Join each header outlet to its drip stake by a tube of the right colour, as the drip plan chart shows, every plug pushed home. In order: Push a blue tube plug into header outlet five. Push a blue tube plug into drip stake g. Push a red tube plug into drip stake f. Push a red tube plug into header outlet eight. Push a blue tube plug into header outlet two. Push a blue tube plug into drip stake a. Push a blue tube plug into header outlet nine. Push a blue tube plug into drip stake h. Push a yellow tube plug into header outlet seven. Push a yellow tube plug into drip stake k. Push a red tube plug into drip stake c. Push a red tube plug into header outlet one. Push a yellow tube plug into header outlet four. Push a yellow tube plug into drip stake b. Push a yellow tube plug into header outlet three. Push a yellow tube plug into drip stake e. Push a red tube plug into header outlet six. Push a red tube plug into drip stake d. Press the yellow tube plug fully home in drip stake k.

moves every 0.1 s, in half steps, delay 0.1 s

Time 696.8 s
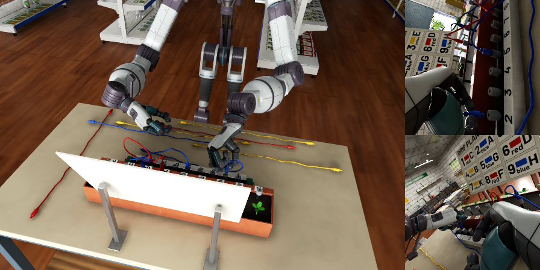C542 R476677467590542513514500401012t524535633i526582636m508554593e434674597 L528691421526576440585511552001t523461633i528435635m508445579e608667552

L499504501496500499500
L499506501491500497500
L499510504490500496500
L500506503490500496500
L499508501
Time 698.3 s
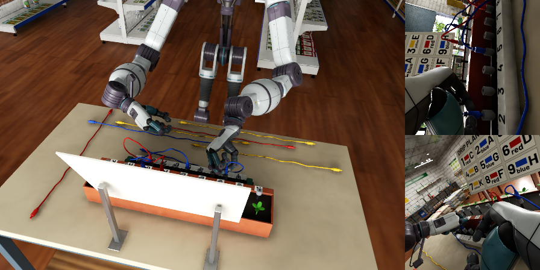C542 R476677467590542513514500401012t524535633i526582636m508554593e434674597 L527694422528571435585513551001t522461633i528435635m508445579e608670555

L503510497503500503500
L503514497503500503500
L503516497
L503518497
L501520499
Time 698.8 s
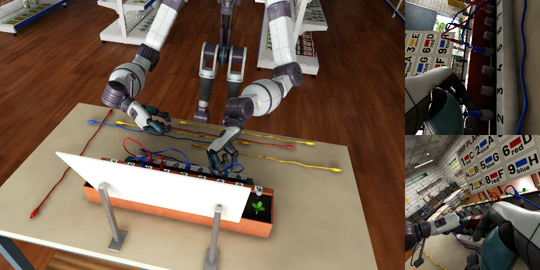C542 R476677467590542513514500401012t524535633i526582636m508554593e434673597 L527695422527572436585514551000t522460632i528435635m508445579e608670555

L501524499
L503522497
hold
L501514499
L501510499
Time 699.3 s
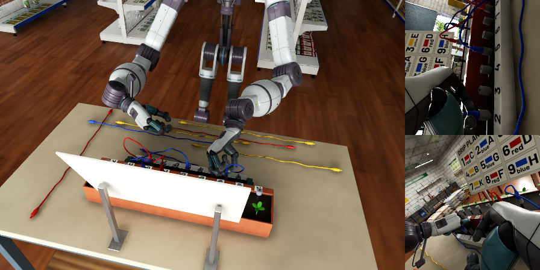C542 R476677467590542513514500401012t524535633i526582636m508554593e434673597 L527696422526572436585514551000t522460632i528435635m508445579e607670555

L501504499
L501500499
L501498499
L500498500
L500498500
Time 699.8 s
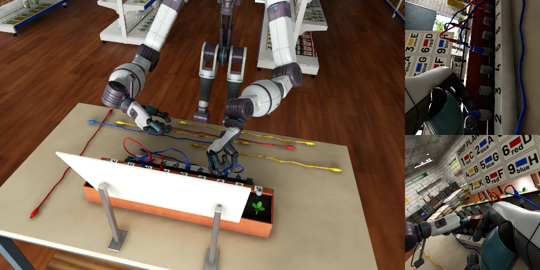C542 R476677467590542513514500401012t524535633i526582636m508554593e434674597 L527696422527572436585514551000t522461632i528435635m508445579e608670555

hold
hold
R494502500499498504500i499499500 Lm500499499
R490504499496494510500t501501500i500498499 Lt503487495i502511493m500500501
R482504496492490517500t501505499i501494498m500500498 Lt502495498i500499497m500501507
R476506496489488523500t500501500i500499500m500501500 Lt501502501i498487500m500501513
